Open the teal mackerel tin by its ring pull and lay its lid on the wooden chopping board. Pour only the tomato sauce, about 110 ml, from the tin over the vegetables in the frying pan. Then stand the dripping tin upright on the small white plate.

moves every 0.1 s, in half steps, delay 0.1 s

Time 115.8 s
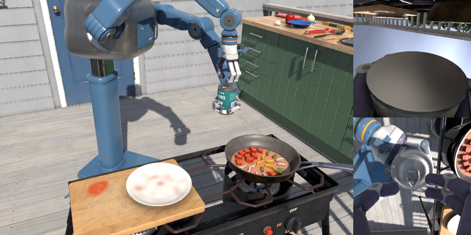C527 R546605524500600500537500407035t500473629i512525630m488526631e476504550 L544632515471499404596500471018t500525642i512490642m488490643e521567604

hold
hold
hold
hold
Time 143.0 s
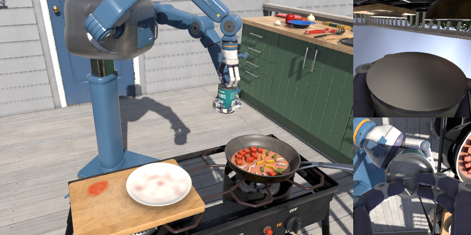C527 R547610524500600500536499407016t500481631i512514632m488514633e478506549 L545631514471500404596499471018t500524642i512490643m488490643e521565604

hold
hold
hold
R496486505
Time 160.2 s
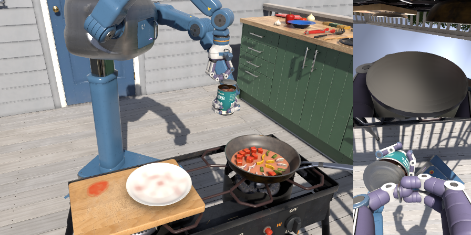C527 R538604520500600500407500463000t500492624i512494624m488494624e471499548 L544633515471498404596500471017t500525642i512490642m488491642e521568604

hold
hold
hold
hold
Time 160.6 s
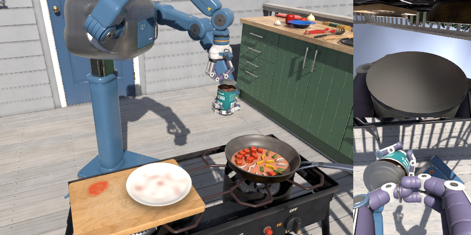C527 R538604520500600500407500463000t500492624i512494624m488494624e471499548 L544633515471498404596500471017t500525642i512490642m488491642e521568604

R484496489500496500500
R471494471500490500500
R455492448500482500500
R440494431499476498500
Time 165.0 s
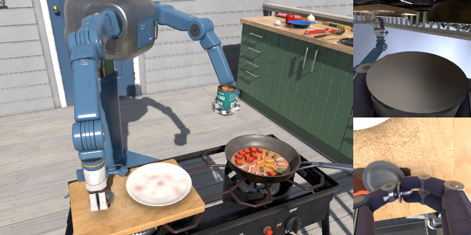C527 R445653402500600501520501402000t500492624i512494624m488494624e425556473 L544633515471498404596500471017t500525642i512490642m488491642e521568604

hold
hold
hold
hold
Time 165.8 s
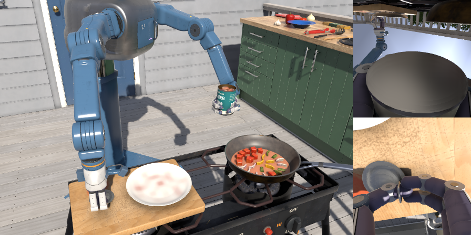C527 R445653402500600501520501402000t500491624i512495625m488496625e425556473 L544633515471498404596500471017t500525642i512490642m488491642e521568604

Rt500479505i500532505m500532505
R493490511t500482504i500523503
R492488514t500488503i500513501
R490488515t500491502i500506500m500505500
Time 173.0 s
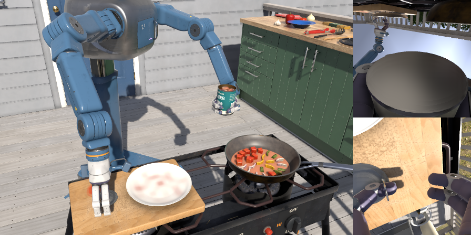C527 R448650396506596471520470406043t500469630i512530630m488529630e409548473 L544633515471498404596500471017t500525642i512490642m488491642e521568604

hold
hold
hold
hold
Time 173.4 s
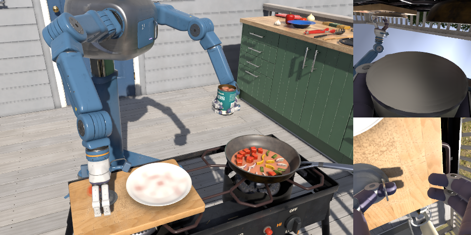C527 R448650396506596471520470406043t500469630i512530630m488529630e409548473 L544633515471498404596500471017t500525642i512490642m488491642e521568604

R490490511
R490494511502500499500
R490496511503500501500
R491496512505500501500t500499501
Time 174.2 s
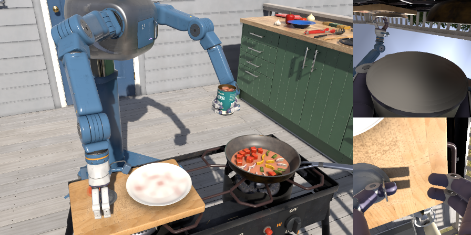C527 R448651396504598480520479404042t500470630i512530630m488529630e415548473 L544633515471498404596500471017t500525642i512490642m488491642e521568604

R490498518513502502500
R491498520513500502500t500498501
R490498518511500503500
R490498518509500504500
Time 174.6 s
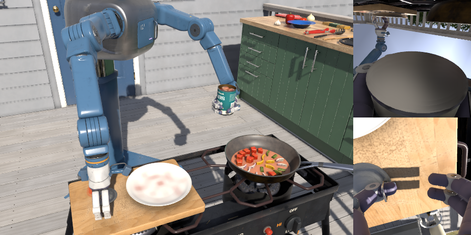C527 R448652398502599489520489403043t500470630i512530630m488529630e422552472 L544633515471498404596500471017t500525642i512490642m488491642e521568604

R491498520508500502500t500498501
R491496520507500500500
R491496520
R491496520501502502500t500498501
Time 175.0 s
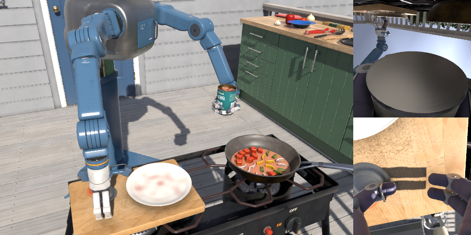C527 R448653400501600496521496402043t500469630i512530630m488529630e425555473 L544633515471498404596500471017t500525642i512490642m488491642e521568604

R488496519
R488496519
R488496519
R487496517
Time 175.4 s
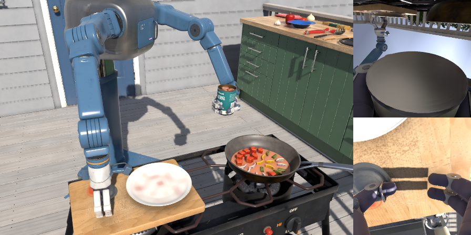C527 R447653402501600497520497402043t500469630i512530630m488529630e424553473 L544633515471498404596500471017t500525642i512490642m488491642e521568604

R489496516
R489498513t500498502
R489498513
hold
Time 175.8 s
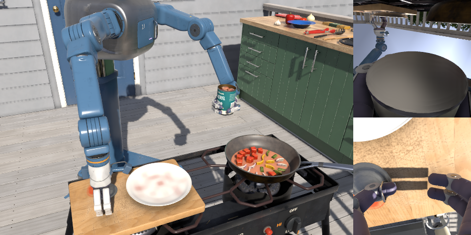C527 R447653403501600497520497402042t500470630i512530630m488529630e422552473 L544633515471498404596500471017t500525642i512490642m488491642e521568604

hold
Rt500497502
hold
hold
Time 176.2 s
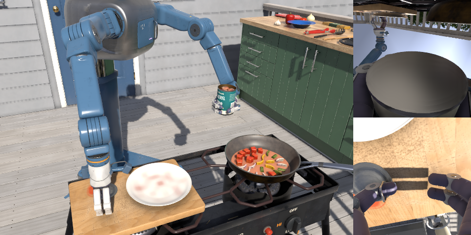C527 R447653404501600497520497402042t500470630i512530630m488529630e421551473 L544633515471498404596500471017t500525642i512490642m488491642e521568604

Rt500496502
hold
hold
hold
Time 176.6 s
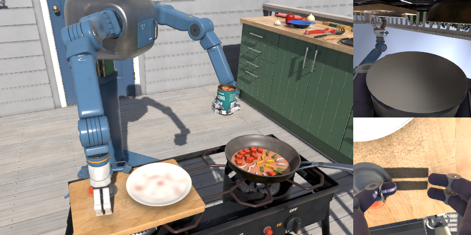C527 R447653404501600497520497402043t500469630i512530630m488529630e421551473 L544633515471498404596500471017t500525642i512490642m488491642e521568604

hold
hold
hold
hold
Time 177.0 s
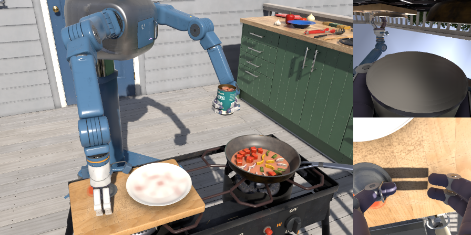C527 R447653404501600497520497402043t500469630i512530630m488529630e421551472 L544633515471498404596500471017t500525642i512490642m488491642e521568604

hold
hold
hold
hold
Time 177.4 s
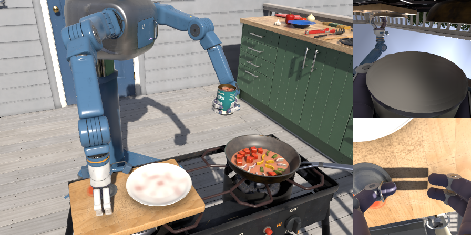C527 R447653404501600497520497402043t500469630i512530630m488529630e421551472 L544633515471498404596500471017t500525642i512490642m488491642e521568604

hold
hold
hold
hold
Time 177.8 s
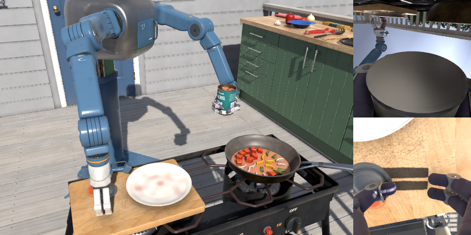C527 R447653404501600497520497402043t500469630i512530630m488529630e421551472 L544633515471498404596500471017t500525642i512490642m488491642e521568604

hold
hold
hold
hold
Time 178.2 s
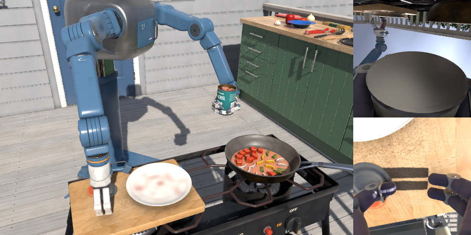C527 R447653404501600497520497402043t500469630i512530630m488529630e421551472 L544633515471498404596500471017t500525642i512490642m488491642e521568604

hold
hold
hold
Rt500498502
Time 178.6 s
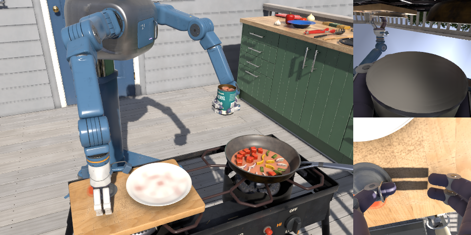C527 R447653404501600497520497402043t500469630i512530630m488529630e421551473 L544633515471498404596500471017t500525642i512490642m488491642e521568604

hold
hold
hold
hold
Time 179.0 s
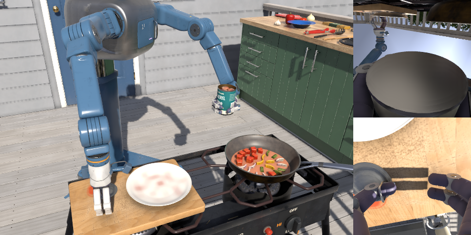C527 R447653404501600497520497402043t500469630i512530630m488529630e421551473 L544633515471498404596500471017t500525642i512490642m488491642e521568604

hold
hold
hold
hold
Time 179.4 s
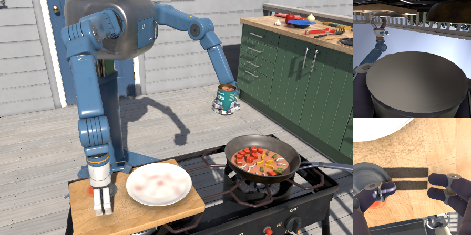C527 R447653404501600497520497402043t500469630i512530630m488529630e421551473 L544633515471498404596500471017t500525642i512490642m488491642e521568604

hold
hold
hold
hold
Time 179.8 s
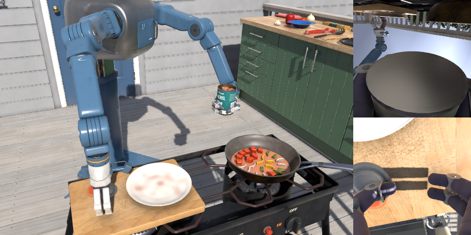C527 R447653404501600497520497402043t500469630i512530630m488529630e421551473 L544633515471498404596500471017t500525642i512490642m488491642e521568604

hold
hold
hold
hold
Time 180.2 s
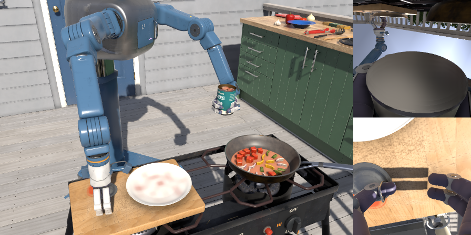C527 R447653404501600497520497402043t500469630i512530630m488529630e421551473 L544633515471498404596500471017t500525642i512490642m488491642e521568604

hold
Rt500499501
hold
hold
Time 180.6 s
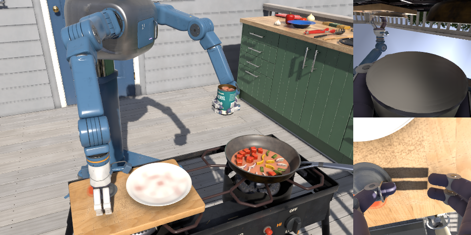C527 R447653404501600497520497402043t500469630i512530630m488529630e421551473 L544633515471498404596500471017t500525642i512490642m488491642e521568604

R490484506496504500500
R489474504492508502500
R486472504487518506500
R486476504481526507500
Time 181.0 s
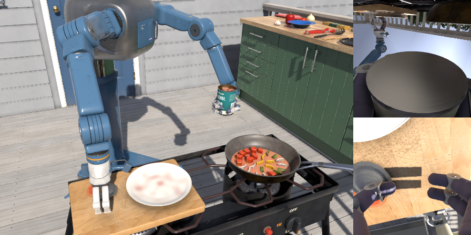C527 R447651403499600494516494401044t500468631i512530630m488529630e419549473 L544633515471498404596500471017t500525642i512490642m488491642e521568604

R486480504479528508500
R485482502479530508500
R487482501479530508500t500501500
R487482501479530508500
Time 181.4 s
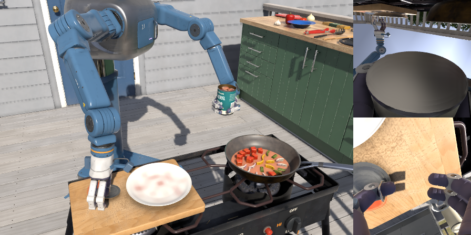C527 R446648401491597480495479402044t500468631i512530630m488529630e414546473 L544633515471498404596500471017t500525642i512490642m488491642e521568604

R485482502479530508500
R487482501479530508500
R487484501479530508500t500501499
R487484501479530508500
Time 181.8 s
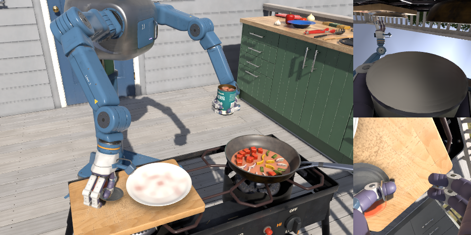C527 R445646399480593468476464410044t500469631i512530630m488529630e415544473 L544633515471498404596500471017t500525642i512490642m488491642e521568604

R486486499479530508500
R486486499479530508500
R486484499481530507500
R487484498479530508500
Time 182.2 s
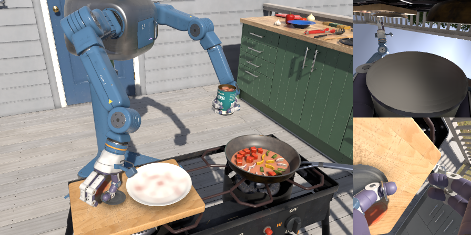C527 R444645397466585460460449424043t500469630i512530630m488529630e422543474 L544633515471498404596500471017t500525642i512490642m488491642e521568604

R487484498479530508500t500499500
R487484498479530508500
R487484498479530508500
R491486501481528507500
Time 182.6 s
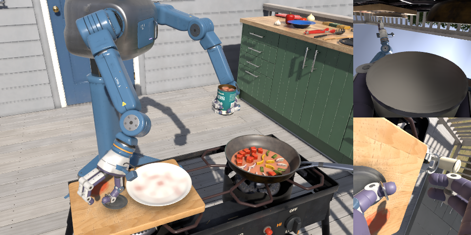C527 R443643395452577457448436443043t500469630i512530630m488529630e432545475 L544633515471498404596500471017t500525642i512490642m488491642e521568604

R502488511485522507500
R511488519489516504500
R511490522492508502500
R507490519
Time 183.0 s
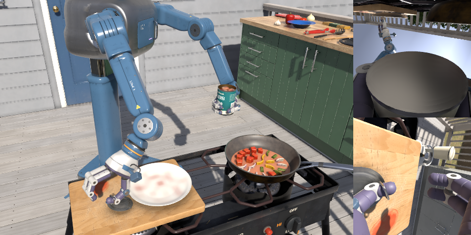C527 R446642396444571457443429458043t500469630i512530630m488529630e442548477 L544633515471498404596500471017t500525642i512490642m488491642e521568604

R503490517
R502492515
hold
hold
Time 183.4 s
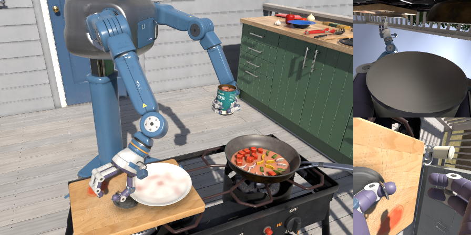C527 R449641398444570457443429458043t500469630i512530630m488529630e444548478 L544633515471498404596500471017t500525642i512490642m488491642e521568604

hold
Rt500501500
hold
hold
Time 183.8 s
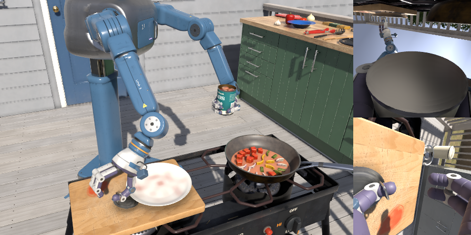C527 R449642398443570457443429458043t500469630i512530630m488529630e444548478 L544633515471498404596500471017t500525642i512490642m488491642e521568604

hold
hold
hold
hold
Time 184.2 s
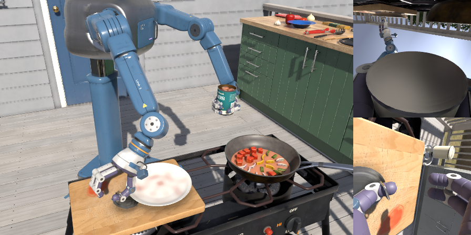C527 R449642398444570457443429458043t500469630i512530630m488529630e444548478 L544633515471498404596500471017t500525642i512490642m488491642e521568604

hold
Rt500499500
hold
hold
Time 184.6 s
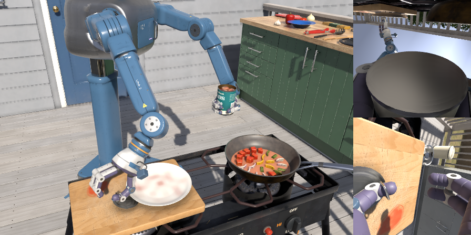C527 R449642398444570457443429458043t500469630i512530630m488529630e444548478 L544633515471498404596500471017t500525642i512490642m488491642e521568604

hold
hold
R492492510
R496490512
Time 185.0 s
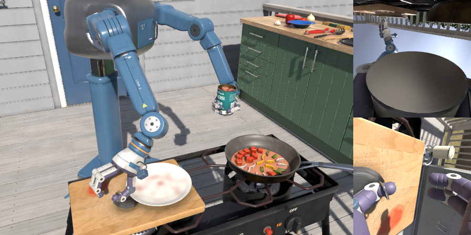C527 R449642399443570457443429458043t500469630i512530630m488529630e444548478 L544633515471498404596500471017t500525642i512490642m488491642e521568604

R497490511
R497492511
R496492512
R495490510
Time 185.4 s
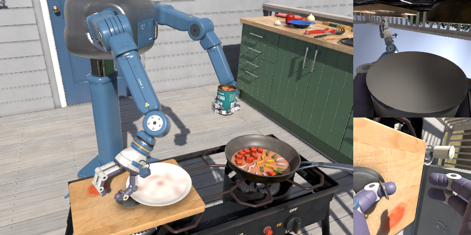C527 R451641400444570457443429458043t500469630i512530630m488529630e445547478 L544633515471498404596500471017t500525642i512490642m488491642e521568604

R494490509
hold
Rt500501500
hold
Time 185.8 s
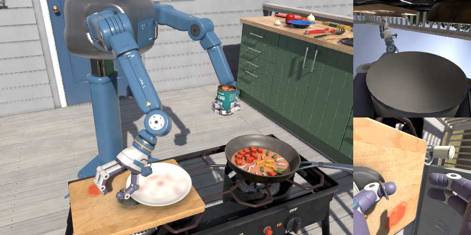C527 R452641400443570457443429458043t500469630i512530630m488529630e446547479 L544633515471498404596500471017t500525642i512490642m488491642e521568604

hold
hold
hold
hold
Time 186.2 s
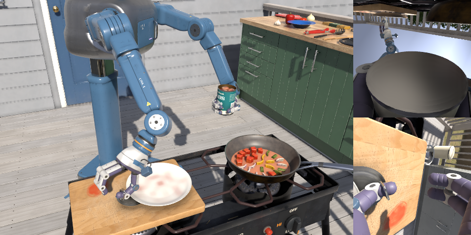C527 R452641400443570457443429458043t500469630i512530630m488529630e446547479 L544633515471498404596500471017t500525642i512490642m488491642e521568604

hold
Rt500499500
hold
hold
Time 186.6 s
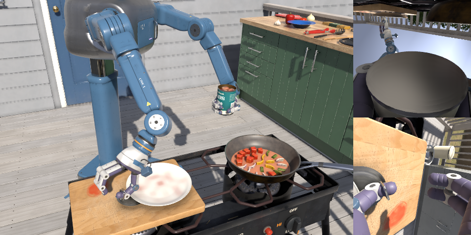C527 R452641400443570457443429458043t500469630i512530630m488529630e446547479 L544633515471498404596500471017t500525642i512490642m488491642e521568604

hold
hold
R490494506504500495500
R492496507508500490500
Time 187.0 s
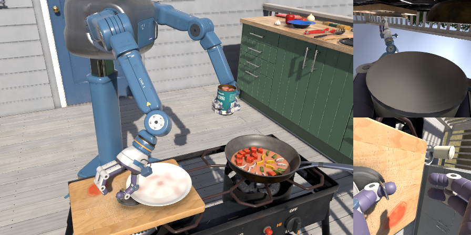C527 R452641401444571457443429458043t500469630i512530630m488529630e445547479 L544633515471498404596500471017t500525642i512490642m488491642e521568604

R492496507511502487500
R492496507512502486500
R491498508512500486500
R492498510512500486500
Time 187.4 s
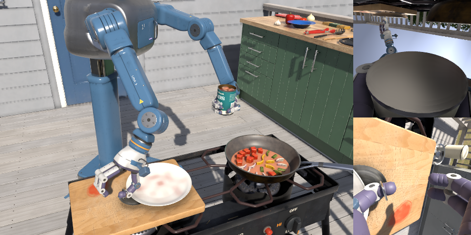C527 R453642401452580464436440452043t500469630i512530630m488529630e442545478 L544633515471498404596500471017t500525642i512490642m488491642e521568604

R492496510509502488500
R491494508506502491500
Rt500501500
hold
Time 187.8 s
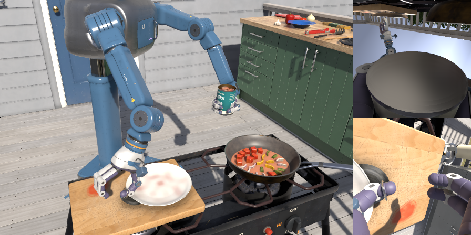C527 R453643402458586470431449448043t500469630i512530630m488529630e439544477 L544633515471498404596500471017t500525642i512490642m488491642e521568604

R490492506
hold
hold
hold
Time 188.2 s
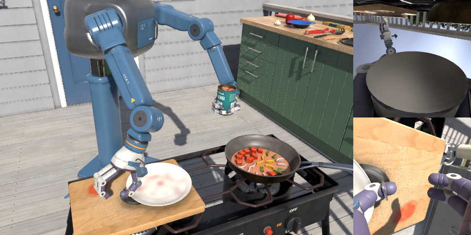C527 R454643402458586470431449448043t500469630i512530630m488529630e439545477 L544633515471498404596500471017t500525642i512490642m488491642e521568604

hold
hold
Rt500499500
hold
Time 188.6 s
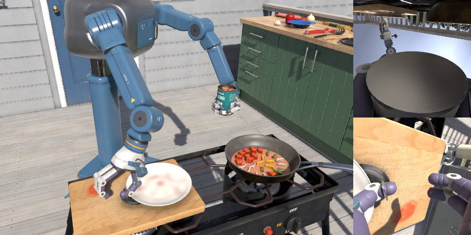C527 R454643402458586470432449448043t500469630i512530630m488529630e439545477 L544633515471498404596500471017t500525642i512490642m488491642e521568604

hold
hold
hold
hold
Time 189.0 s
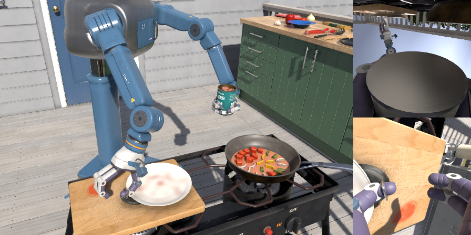C527 R454643402458586470432449448043t500469630i512530630m488529630e439545477 L544633515471498404596500471017t500525642i512490642m488491642e521568604

R492492510
R493492511
R496492512
R497492514
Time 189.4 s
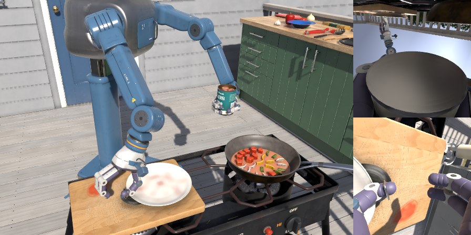C527 R454643402458586470432449448043t500469630i512530630m488529630e439544477 L544633515471498404596500471017t500525642i512490642m488491642e521568604

R497492514
R496492512
R494492509
hold
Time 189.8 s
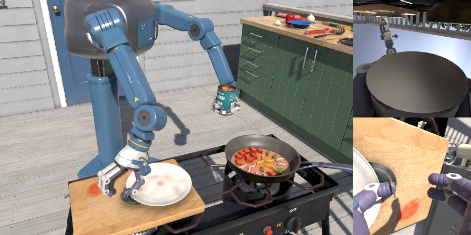C527 R456643403458586470432449448044t500468630i512530630m488529630e440544477 L544633515471498404596500471017t500525642i512490642m488491642e521568604

Rt500501500
hold
hold
hold
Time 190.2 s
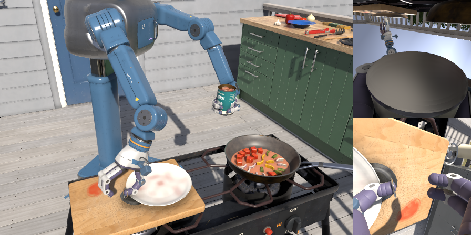C527 R456643403458586470432449448043t500469630i512530630m488529630e440544477 L544633515471498404596500471017t500525642i512490642m488491642e521568604

hold
hold
hold
hold
